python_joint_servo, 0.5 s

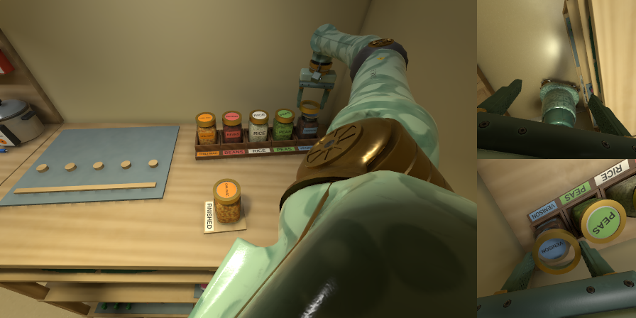R joints 42 92 -53 39 134 -99 -134, 212 -799 181, -1 1 -100, 93 36 -1, 73. L joints 62 -24 21 65 39 -163 65, 570 149 186, -3 0 -100, 0 -100 0, 110. Torso joints 401. Base. Head -59 45. Camera 87 -71 581, 36 -61 -70, -86 -51 0
right.servo_j([0.726, 1.614, -0.924, 0.684, 2.337, -1.734, -2.338])
right.gripper.move(0.073)
left.servo_j([1.084, -0.411, 0.367, 1.133, 0.679, -2.845, 1.133])
left.gripper.move(0.110)
torso.move(0.401)
base.move(0.000, 0.000, 0.000)
head.move(-1.035, 0.779)

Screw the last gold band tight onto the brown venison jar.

right.servo_j([0.676, 1.664, -0.984, 0.743, 2.375, -1.626, -2.413])
right.gripper.move(0.067)
left.servo_j([1.083, -0.413, 0.368, 1.136, 0.678, -2.847, 1.133])
